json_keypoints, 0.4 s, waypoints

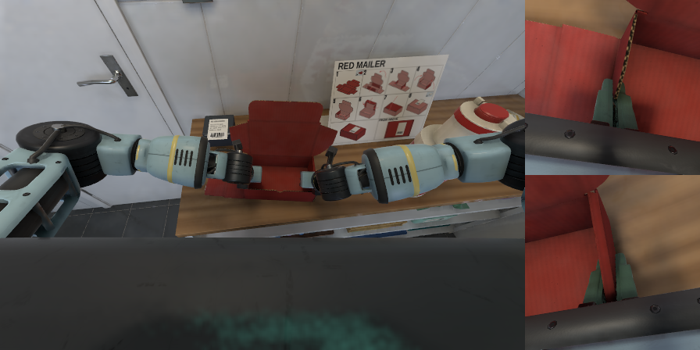R 480 -173 26, 58 -3 -82, -4 -100 0, 9. L 489 57 18, 45 -2 -89, -6 -100 0, 2. Base. Head 0 57. Camera 151 1 554, 54 0 -84, 0 -100 0
{"right": {"points": [411.2, -169.6, 123.7, 481.1, -157.9, 25.7, 479.8, -187.4, 25.7]}, "left": {"points": [435.0, 59.4, 125.2, 488.6, 45.5, 18.2, 489.8, 67.9, 18.3]}, "base": [0.0, 0.0, 0.000], "head": [0.001, 1.000]}

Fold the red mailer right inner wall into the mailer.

{"right": {"points": [413.8, -171.8, 104.6, 481.9, -161.3, 5.4, 480.9, -188.3, 5.5]}, "left": {"points": [435.5, 59.9, 114.9, 487.8, 47.8, 7.2, 489.0, 67.8, 7.3]}, "base": [0.0, 0.1, 0.000]}
